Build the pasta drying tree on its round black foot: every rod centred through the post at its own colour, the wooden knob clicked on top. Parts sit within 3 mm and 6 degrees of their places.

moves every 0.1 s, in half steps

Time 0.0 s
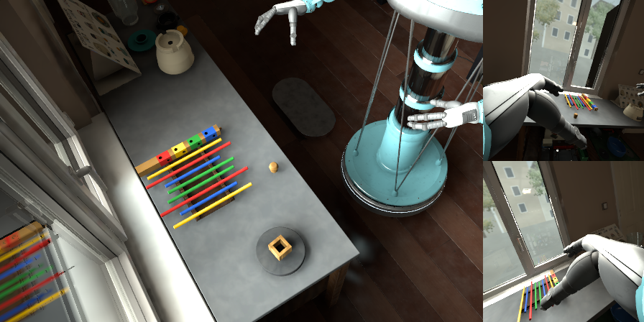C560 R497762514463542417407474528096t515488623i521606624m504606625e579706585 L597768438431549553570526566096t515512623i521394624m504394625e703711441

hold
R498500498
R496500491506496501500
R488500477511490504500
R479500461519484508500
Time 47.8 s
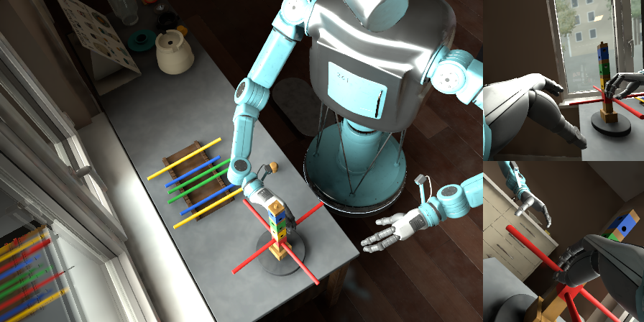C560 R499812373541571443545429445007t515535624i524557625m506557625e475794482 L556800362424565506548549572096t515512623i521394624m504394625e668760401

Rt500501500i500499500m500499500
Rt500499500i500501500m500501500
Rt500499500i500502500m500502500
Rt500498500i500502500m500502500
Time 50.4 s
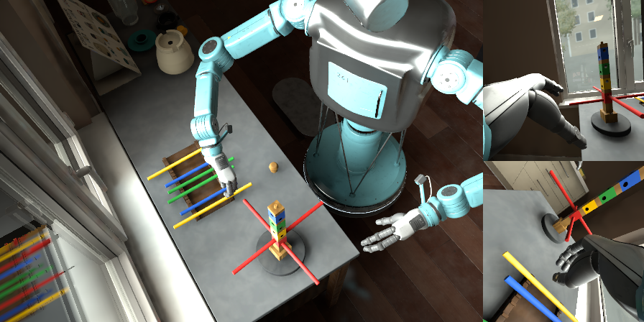C560 R450824412484597484551494414015t515532625i524562625m506561626e448775510 L556800362424565506548549572096t515512623i521394624m504394625e668760401

R483558505508504510500
R494538501
R500520500
R502506500500500502500
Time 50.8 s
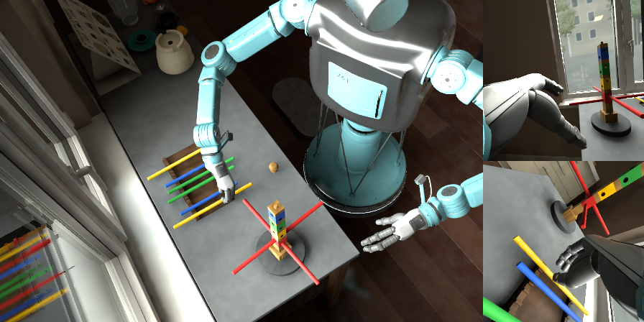C560 R447833413480597488550500413015t515532625i524562625m506561626e450778509 L556800362424565506548549572096t515512623i521394624m504394625e668760401

hold
hold
hold
R495518497
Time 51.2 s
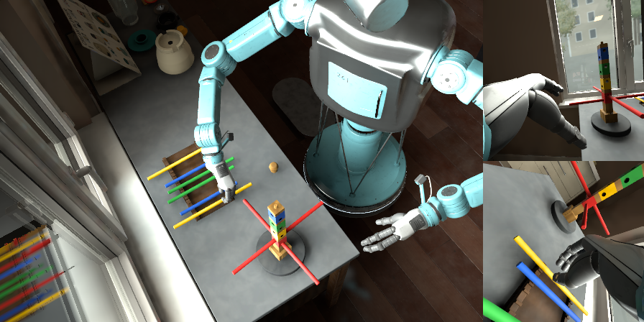C560 R447833413479597488550500413015t515532625i524562625m506561626e450778509 L556800362424565506548549572096t515512623i521394624m504394625e668760401

R491538494
R491542494
R495532497
R496516499
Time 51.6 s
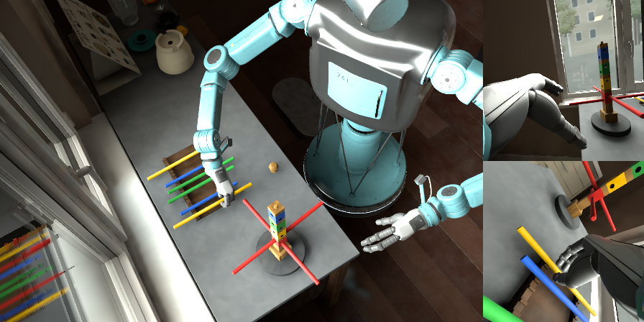C560 R446841412479597488550500413015t515532625i524562625m506561626e452781507 L556800362424565506548549572096t515512623i521394624m504394625e668760401

hold
hold
R500500500
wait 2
Rt500506500i500495500m500494500
hold
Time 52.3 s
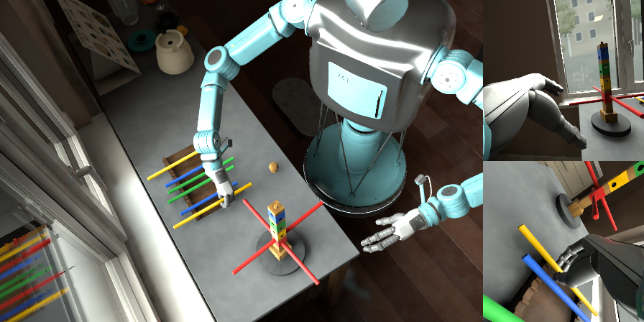C560 R446841412479597488550500413010t515534625i524559626m506559626e452781507 L556800362424565506548549572096t515512623i521394624m504394625e668760401

Rt500506500i500494500m500494500
Rt500504499i500498500m500498499
Rt501509497i499497498m500496497
Rt501514495i499495497m500494496
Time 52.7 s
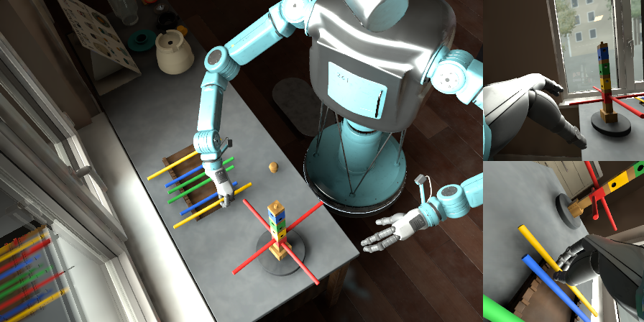C560 R445841412479597488550500413008t515535625i524558626m506558626e452781507 L556800362424565506548549572096t515512623i521394624m504394625e668760401

Rt502515494i499494497m500493496
Rt501514495
hold
hold
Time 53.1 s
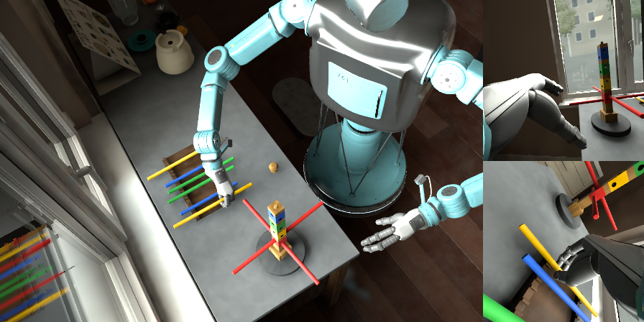C560 R445841412479597488550500413007t515536624i524558625m507558625e452781507 L556800362424565506548549572096t515512623i521394624m504394625e668760401

R500474500e489482502
R500446500500498500500
R502426498501486506500
R504426499501470515500
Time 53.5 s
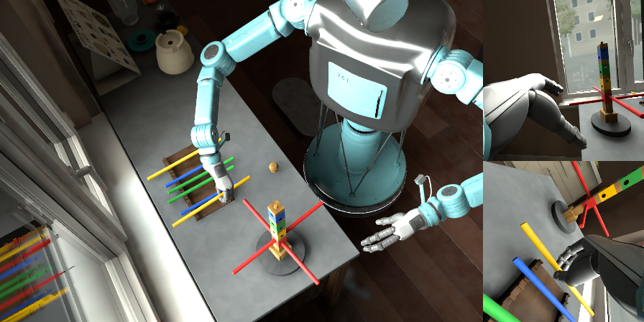C560 R446830412477596486556502417007t515536624i524558625m507558625e449776507 L556800362424565506548549572096t515512623i521394624m504394625e668760401

R506438499502454521500
R506456499503446525500
R506466499503442527500
R506468499503440527500
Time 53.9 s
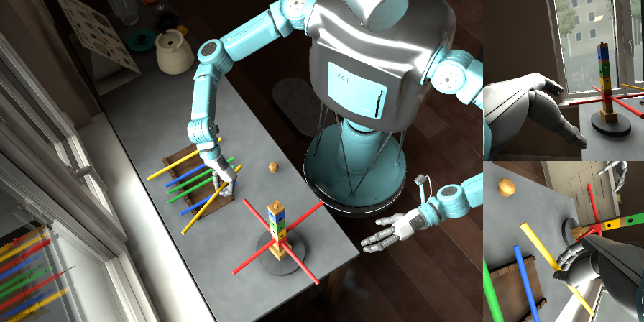C560 R447820412466591476582516445007t515536624i524558625m507558625e448771504 L556800362424565506548549572096t515512623i521394624m504394625e668760401

R508468502503440527500
R506468501502442529500
R506468501502442529500
R504468499503442527500e498470481
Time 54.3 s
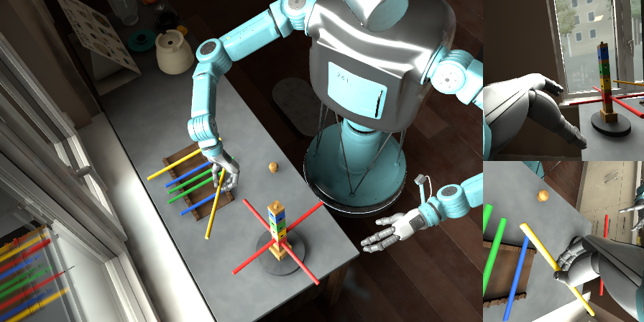C560 R448813411462584461592535485007t515536624i524558625m507558625e448766501 L556800362424565506548549572096t515512623i521394624m504394625e668760401

R504468499503442527500
R504466501503442527500
R504466501503440527500
R506468501503440527500
